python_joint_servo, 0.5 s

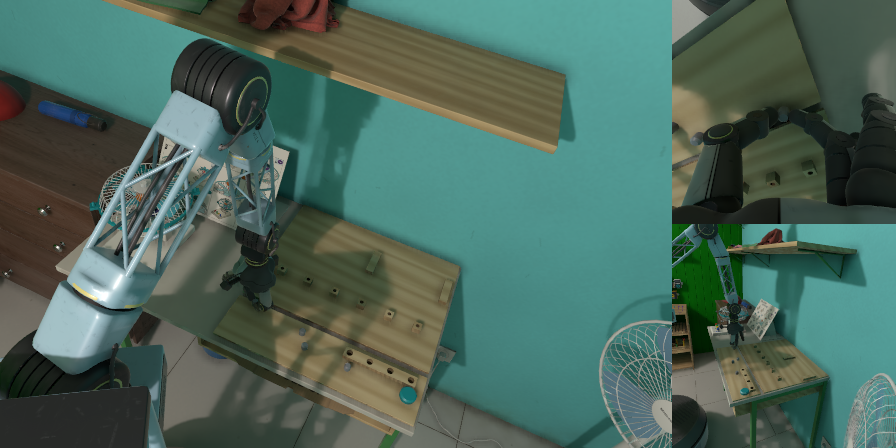R joints 41 43 3 126 -7 10 -60, 454 -312 40, 1 0 -100, 88 47 1, 13, tips 0 -20 175, 30 107 171, 0 16 177, -30 109 169. Torso joints 568. Camera -314 -244 1151, 67 -22 -71, -18 -97 14
arm.servo_j([0.715, 0.754, 0.046, 2.201, -0.123, 0.183, -1.051])
arm.gripper.move(0.013)
arm.move_thumb(0.000, -0.020, 0.175)
arm.move_index(0.030, 0.107, 0.171)
arm.move_middle(0.000, 0.016, 0.177)
arm.move_ring(-0.030, 0.109, 0.169)
torso.move(0.568)

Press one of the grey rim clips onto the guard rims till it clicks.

arm.servo_j([0.753, 0.518, 0.092, 2.234, -0.098, 0.385, -1.042])
arm.gripper.move(0.000)
arm.move_thumb(0.000, -0.011, 0.172)
arm.move_index(0.030, 0.100, 0.174)
arm.move_middle(0.000, 0.005, 0.172)
arm.move_ring(-0.030, 0.102, 0.174)
